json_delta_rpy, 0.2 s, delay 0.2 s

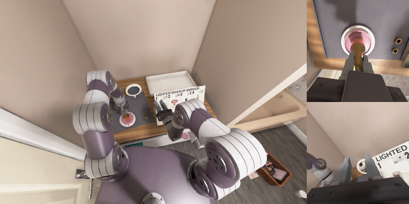R 440 31 330, 86 50 9, 50 -77 -39, 36. L 442 296 145, 0 0 -100, 27 -96 0, 21. Base. Camera 13 10 929, 58 7 -81, 13 -99 0

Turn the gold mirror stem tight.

{"left": {"position": {"x": -0.1, "y": -0.1, "z": 0.9}, "rotation": {"roll": 0.2, "pitch": 0.0, "yaw": -22.3}, "grip": 0.00}}
